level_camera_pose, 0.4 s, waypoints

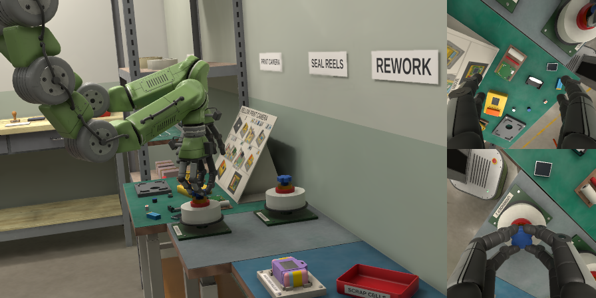R -94 376 1458, 0 100 0, 58 0 81, 5, tips 19 -11 143, 18 10 143, -18 12 144, -18 -10 143. L -90 319 1662, 0 100 -1, -69 0 -73, 126, tips 18 74 147, 18 -74 147, -18 -74 147, -18 74 147. Base. Camera 485, -1 18 98, 100 8 0
R477594615500600500558500581005t500500500i500500500m500500500r500500500 L477580666500600499431500427126t500500500i500500500m500500500r500500500 B500500500

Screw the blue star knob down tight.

R477594614500600500569500572000t499510496i500481489m500479488r500519489
